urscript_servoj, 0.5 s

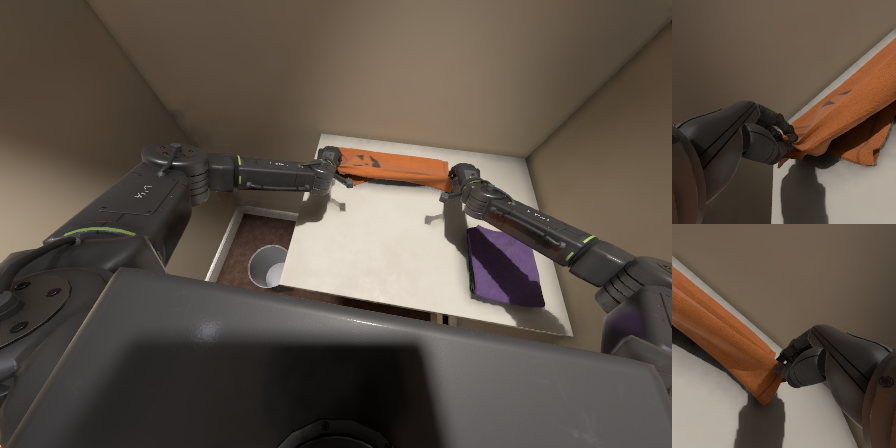R joints 49 50 -80 85 -10 -34 92, 626 -278 60, 42 0 -91, 91 0 42, 0, tips 13 42 101, 17 53 106, 3 49 105, -11 43 103, -24 45 92. L joints 64 29 -102 85 -3 -56 102, 624 102 61, 40 0 -92, -92 0 -40, 0, tips 13 -41 101, 24 -45 104, 5 -49 105, -11 -43 102, -23 -45 91. Torso joints 809. Base. Camera 117 10 639, 44 8 -89, 17 -99 0
servoj([0.8590, 0.8811, -1.4034, 1.4843, -0.1685, -0.5921, 1.6063]) # right
rq_move(255) # right
set_thumb([0.013, 0.042, 0.101]) # right
set_index([0.017, 0.053, 0.106]) # right
set_middle([0.003, 0.049, 0.105]) # right
set_ring([-0.011, 0.043, 0.103]) # right
set_little([-0.024, 0.045, 0.092]) # right
servoj([1.1201, 0.5045, -1.7807, 1.4762, -0.0464, -0.9705, 1.7829]) # left
rq_move(255) # left
set_thumb([0.013, -0.041, 0.101]) # left
set_index([0.024, -0.045, 0.104]) # left
set_middle([0.005, -0.049, 0.105]) # left
set_ring([-0.011, -0.043, 0.102]) # left
set_little([-0.023, -0.045, 0.091]) # left
set_torso([0.809])
set_base([0.000, 0.000, 0.0000])

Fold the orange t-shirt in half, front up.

servoj([0.6625, 0.8706, -1.2536, 1.4929, -0.6556, -0.6232, 1.9138]) # right
set_thumb([0.018, 0.067, 0.083]) # right
set_index([0.017, 0.028, 0.095]) # right
set_middle([0.004, 0.039, 0.100]) # right
set_ring([-0.011, 0.043, 0.102]) # right
set_little([-0.023, 0.046, 0.092]) # right
servoj([1.0571, 0.5114, -1.7988, 1.4987, -0.2991, -1.0483, 1.9343]) # left
rq_move(254) # left
set_thumb([0.018, -0.067, 0.083]) # left
set_index([0.017, -0.032, 0.097]) # left
set_middle([0.004, -0.038, 0.100]) # left
